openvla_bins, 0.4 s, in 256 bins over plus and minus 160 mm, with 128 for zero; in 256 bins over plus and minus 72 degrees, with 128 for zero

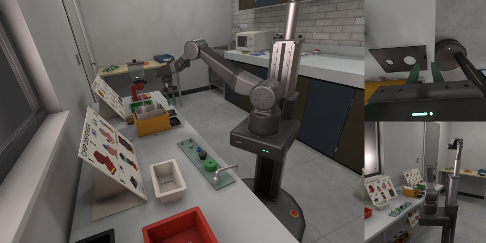R -73 -127 1372, 20 97 17, 93 -24 28, 30. Base. Camera 564, -9 -89 -45

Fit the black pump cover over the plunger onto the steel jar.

129 134 132 128 129 129 69 128 128 128
